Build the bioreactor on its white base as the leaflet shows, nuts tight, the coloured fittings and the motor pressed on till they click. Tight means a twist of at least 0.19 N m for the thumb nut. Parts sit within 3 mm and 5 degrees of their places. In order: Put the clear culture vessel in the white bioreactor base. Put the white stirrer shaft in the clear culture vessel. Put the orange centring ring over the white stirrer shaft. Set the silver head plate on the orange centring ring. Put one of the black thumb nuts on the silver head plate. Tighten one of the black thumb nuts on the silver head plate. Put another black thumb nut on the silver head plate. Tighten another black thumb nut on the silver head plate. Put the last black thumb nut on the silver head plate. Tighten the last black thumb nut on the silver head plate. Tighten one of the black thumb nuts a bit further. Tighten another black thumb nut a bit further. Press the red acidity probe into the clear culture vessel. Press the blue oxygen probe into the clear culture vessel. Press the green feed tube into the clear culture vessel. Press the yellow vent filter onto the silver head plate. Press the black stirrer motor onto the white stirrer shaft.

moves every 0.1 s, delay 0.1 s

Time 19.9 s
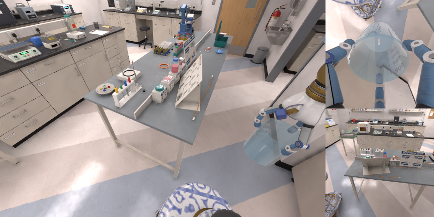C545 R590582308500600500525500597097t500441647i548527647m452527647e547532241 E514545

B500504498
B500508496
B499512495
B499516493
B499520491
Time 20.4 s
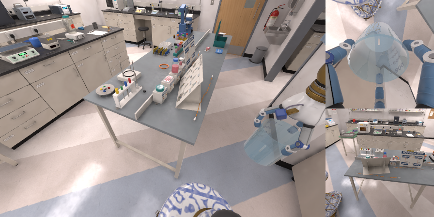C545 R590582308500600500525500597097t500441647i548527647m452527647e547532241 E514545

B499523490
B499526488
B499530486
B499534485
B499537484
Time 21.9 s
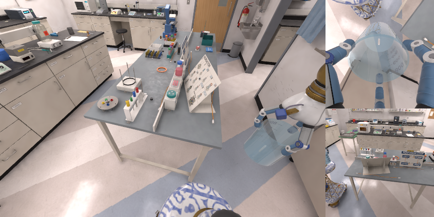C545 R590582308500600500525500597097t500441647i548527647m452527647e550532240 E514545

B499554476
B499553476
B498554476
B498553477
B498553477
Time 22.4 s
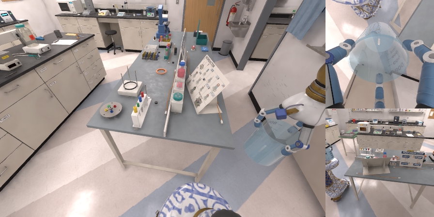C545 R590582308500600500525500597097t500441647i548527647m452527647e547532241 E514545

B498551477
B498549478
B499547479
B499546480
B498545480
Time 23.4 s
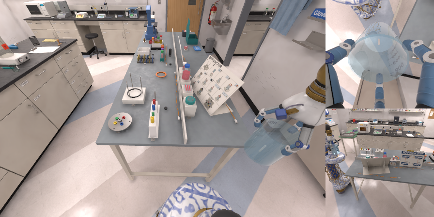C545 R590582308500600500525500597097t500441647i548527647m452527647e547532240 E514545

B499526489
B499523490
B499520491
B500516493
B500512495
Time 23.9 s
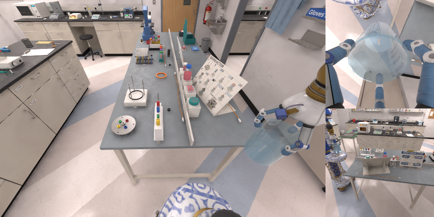C545 R590582308500600500525500597097t500441647i548527647m452527647e547532241 E514545

B499508496
hold
B500502499
B499503499
B497505498
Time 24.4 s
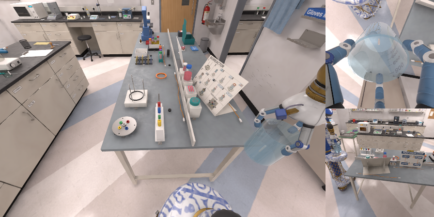C545 R590582308500600500525500597097t500441647i548527647m452527647e547532240 E514545

B495507496
B494510495
B492512494
B490515493
B489518491
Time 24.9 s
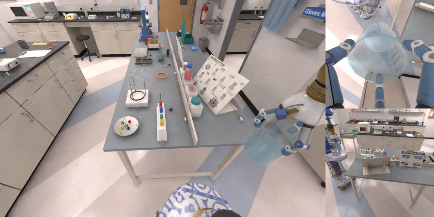C545 R590582308500600500525500597097t500441647i548527647m452527647e548532241 E514545

B488520490
Ri472484495m529486495 B486522489
B484525488
B483527487
B483529486
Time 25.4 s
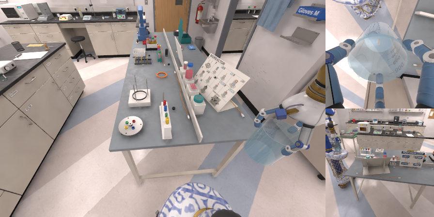C545 R590582308500600500525500597097t500441647i549527647m452527647e547532241 E514545

B482531485
B480532484
B479534483
B478535483
B478536482
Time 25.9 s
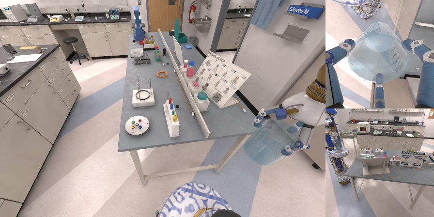C545 R590582308500600500525500597097t500441647i549527647m452527647e549532241 E514545

B477538482
B476539481
B475540480
B475541480
B476541480
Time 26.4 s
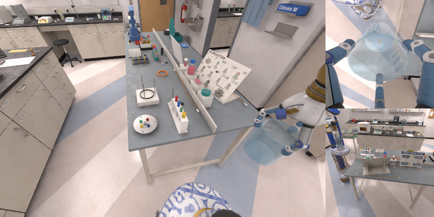C545 R590582308500600500525500597097t500441647i549527647m452527647e547532241 E514545

B475541480
B475541480
B475541480
B475542480
B475541480
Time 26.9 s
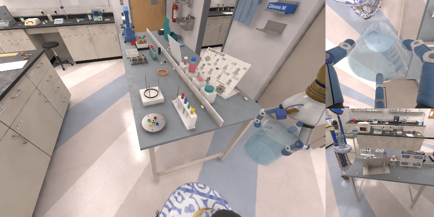C545 R590582308500600500525500597097t500441647i549527647m452527647e547532240 E514545

B475540480
B476539481
B476539481
B477538482
B478536482
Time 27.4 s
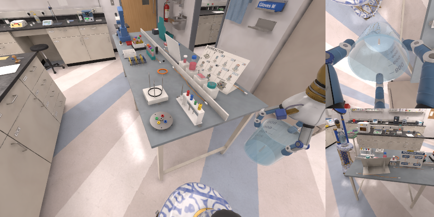C545 R590582308500600500525500597097t500441647i549527647m452527647e547532241 E514545

B479535483
B479534484
Ri471485495m528485495 B480532484
B481530485
B483529486
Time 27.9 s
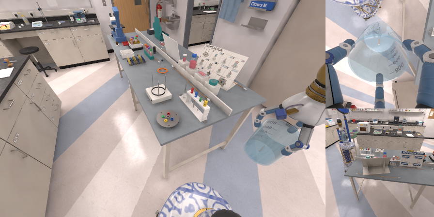C545 R590582308500600500525500597097t500441647i549527647m452527647e547532240 E514545

B484526487
B485524488
B486522490
B488520490
B489517491
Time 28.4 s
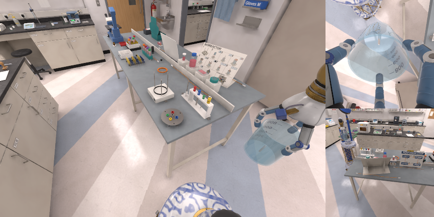C545 R590582308500600500525500597097t500441647i548527647m452527647e548532241 E514545

B490515493
B492513494
B494510495
B496507497
B497504498
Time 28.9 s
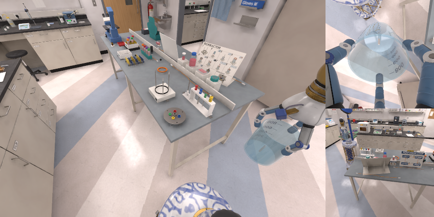C545 R590582308500600500525500597097t500441647i548527647m452527647e547532241 E514545

hold
B500503499
B500508497
B498514494
B497519491
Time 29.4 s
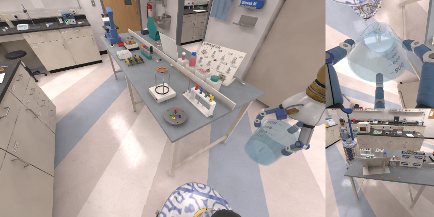C545 R590582308500600500525500597097t500441647i548527647m452527647e547532240 E514545

B497525489
B497530487
B497535485
B496539484
B495542482
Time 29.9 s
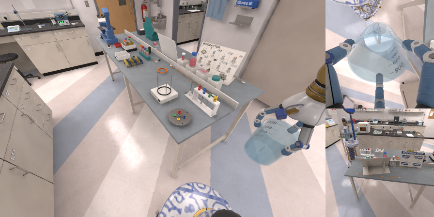C545 R590582308500600500525500597097t500441647i548527647m452527647e549532240 E514545

B495544481
B496547480
B495549479
B495549479
B495549479
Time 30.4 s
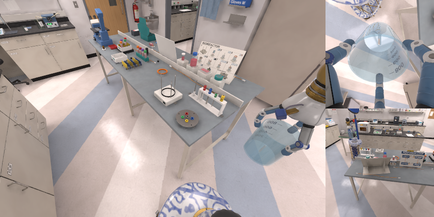C545 R590582308500600500525500597097t500441647i548527647m452527647e547532241 E514545

B495548479
B495546480
B496544481
B496541482
B496537484
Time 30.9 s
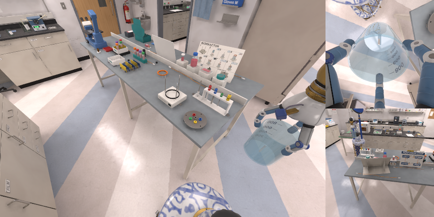C545 R590582308500600500525500597097t500441647i548527647m452527647e549532240 E514545

B496532487
B497527489
B498522490
B498517492
B498511496
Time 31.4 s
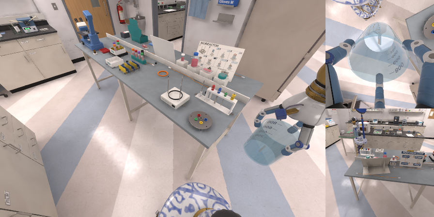C545 R590582308500600500525500597097t500441647i548527647m452527647e547532240 E514545

hold
B501503498
B504507496
B507513495
B509518492
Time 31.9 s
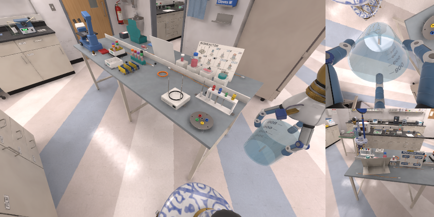C545 R590582308500600500525500597097t500441647i548527647m452527647e547532241 E514545

B512523489
B515529487
B518534485
B520538483
B522543481
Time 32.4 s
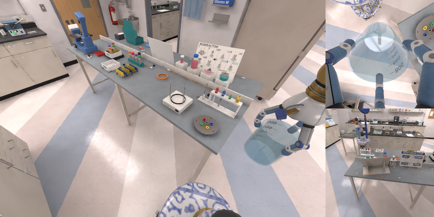C545 R590582308500600500525500597097t500441647i548527647m452527647e549532239 E514545

B524547479
B526551477
B529554476
B530557475
B531560473
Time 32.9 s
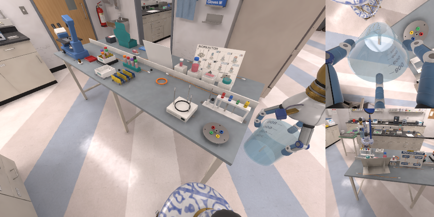C545 R590582308500600500525500597097t500441647i548527647m452527647e549532238 E514545

B532561472
B534563472
B534564472
B534565471
B534565471
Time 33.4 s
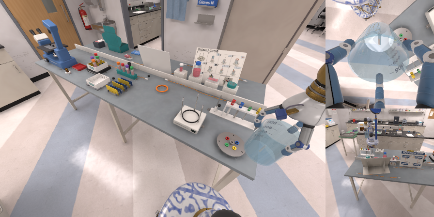C545 R590582308500600500525500597097t500441647i548527647m452527647e550532238 E514545

B535565471
B534563471
B533562472
B532561473
B531559474
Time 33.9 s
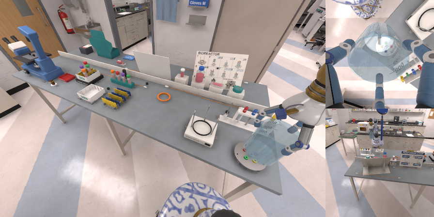C545 R590582308500600500525500597097t500441647i548527647m452527647e550532238 E514545

B529556475
B528553476
B526549478
B523545480
B521541482
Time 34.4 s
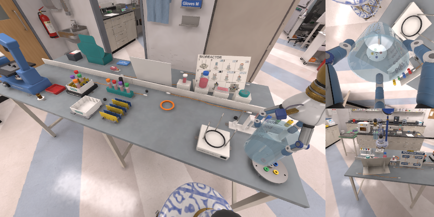C545 R590582308500600500525500597097t500441647i548527647m452527647e547532240 E514545

B519536484
B516531486
B513527488
B511522490
B508516493
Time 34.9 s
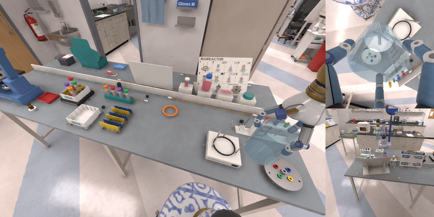C545 R590582308500600500525500597097t500441647i548527647m452527647e547532240 E514545

B505510495
B503505498
hold
hold
hold
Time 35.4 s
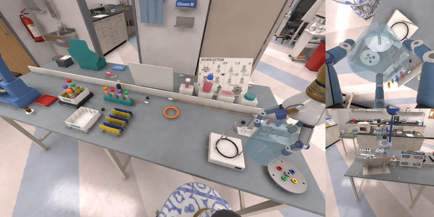C545 R590582308500600500525500597097t500441647i548527647m452527647e547532240 E514545

hold
hold
R499501512
R498503525500501500500
R498505538500502500500
R498506544500502500500
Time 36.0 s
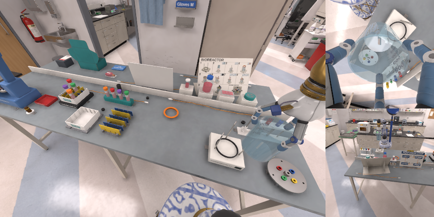C545 R590583315500600500526500597097t500441647i548527647m452527647e548532249 E514545

R497506547500502500500
R497507545501502500500
R498510533501502500500
R499511520
R499506509
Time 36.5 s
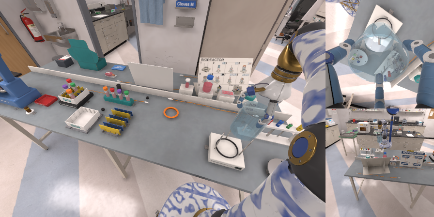C545 R588588337499600499529501596097t500441647i548527647m452527647e550533267 E514545

R500502502
hold
hold
hold
R501509501501500499500
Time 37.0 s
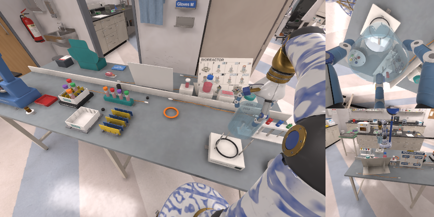C545 R588589338500600500529500596097t500441647i548527647m452527647e550533267 E514545

R502520501
R502530500
R501538500
R500541500
R500542499
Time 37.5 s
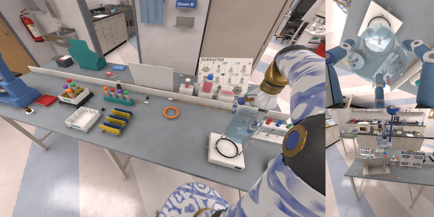C545 R589607339500600501529499596097t500441647i548527647m452527647e550533268 E514545

R500542499
R500541499
R500536500
R500529499
R500516499
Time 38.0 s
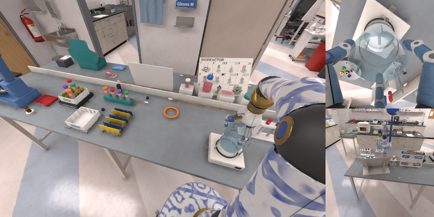C545 R589628338500600501529499596097t500441647i548527647m452527647e551535273 E514545

hold
hold
hold
hold
R499500500
R499502500
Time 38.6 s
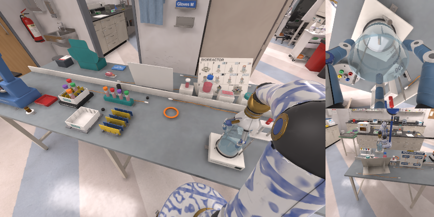C545 R589629338500600501529499596097t500441647i548527647m452527647e551535274 E514545

R499503500
R499504500
R500504500
R500504500
R500504500
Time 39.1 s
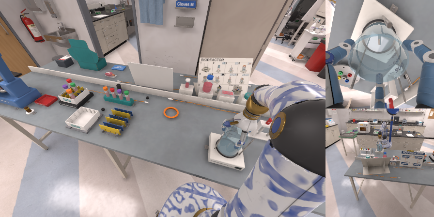C545 R589632339500600501529499596097t500441647i548527647m452527647e551535275 E514545

R500504500
R500503500
R500499500
hold
hold
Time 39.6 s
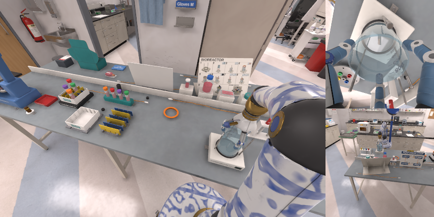C545 R589632339500600501529499596097t500441647i548527647m452527647e551535275 E514545

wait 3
R500500500t500513501i478489498m521488498
R500500500500499500500t500505500i493496500m507496500
Rt500499500i501500500m499500500
R500498499500499500500t500499500i501501500m499501500
R500489499500500500500t500499500i501501500m499501500
R500477500500501500500t500498500i502501500m499501500
